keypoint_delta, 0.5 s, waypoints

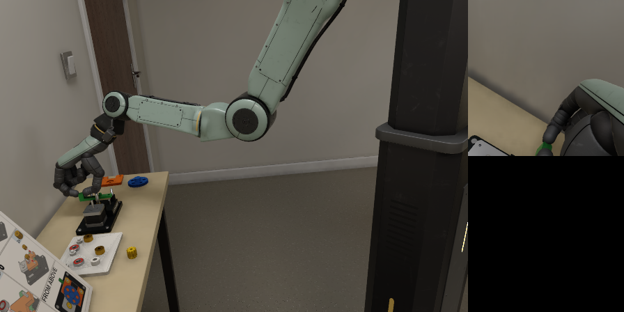R -427 415 832, -3 99 -13, -100 -4 -7, 2, tips 23 40 128, 24 68 131, 8 54 76, -13 51 67. Base. Camera 1313, -2 36 93, 100 6 0

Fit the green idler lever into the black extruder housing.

R501504501493499500502499500t501506497i501494497m500500500r500500500 B500500500
